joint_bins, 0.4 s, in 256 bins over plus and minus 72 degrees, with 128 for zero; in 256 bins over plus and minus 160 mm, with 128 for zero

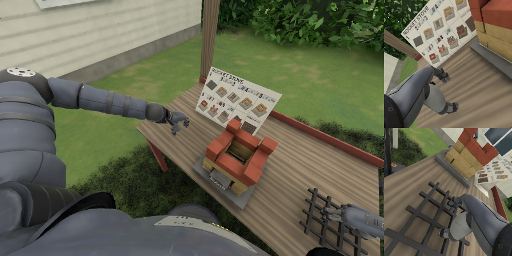R joints 90 110 -129 95 133 -51 -106, 239 -519 857, 1 -1 -100, 46 89 -1, 54, tips 15 12 125, 24 81 125, 6 81 126, -10 42 58, -22 41 53. L joints 96 49 -125 115 42 -36 63, 502 156 924, 0 1 -100, -86 51 1, 61, tips 15 -8 124, 23 -85 125, 6 -85 126, -10 -40 66, -22 -39 59. Torso joints 762. Base. Camera 124 12 1465, 59 13 -80, 21 -98 0

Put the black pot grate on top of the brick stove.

120 138 163 159 111 118 168 103 126 120 132 129 131 129 128 131 130 128 128 128 128 129 127 127 128 128 127 127 128 128 163 128 128 128 128 128 128 128 128 128 128 128 128 128 128 128 130 128 128 128
